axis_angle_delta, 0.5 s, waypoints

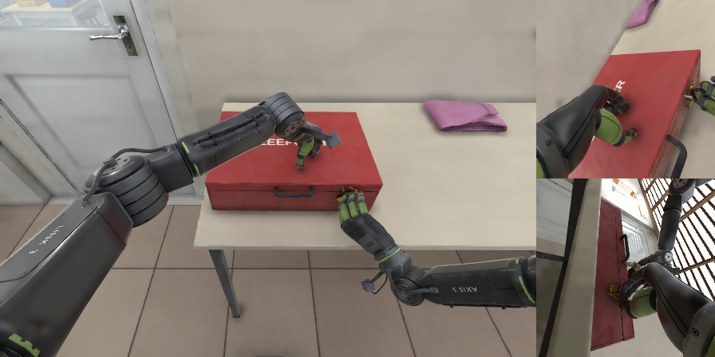R 499 -210 83, 100 -2 0, 2 89 46, 6, tips 15 37 123, 20 58 125, 4 58 126, -13 53 121, -28 55 109. L 599 -103 136, 2 -1 -100, -81 59 -2, 40, tips 15 -19 124, 21 -74 125, 4 -75 125, -13 -75 122, -27 -77 109. Base. Head 0 48. Camera 99 -1 614, 67 0 -74, 0 -100 0

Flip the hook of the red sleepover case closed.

right position: 0.0 0.4 0.3; rotation: -0.94 -0.10 0.33 8.7; gripper: 0.0; thumb: 0.1 2.1 -0.8; index: -0.1 -1.4 -0.5; middle: 0.0 -0.9 -0.5; ring: 0.0 0.0 0.0; little: 0.0 0.0 0.0
left position: 0.0 0.0 -1.2; rotation: -0.50 -0.80 0.34 0.5; gripper: 2.6; thumb: 0.4 -0.8 0.0; index: 0.0 0.0 0.0; middle: 0.0 -0.1 0.0; ring: 0.0 0.1 0.0; little: 0.0 0.0 0.0
base: 0.0 0.0 0.0
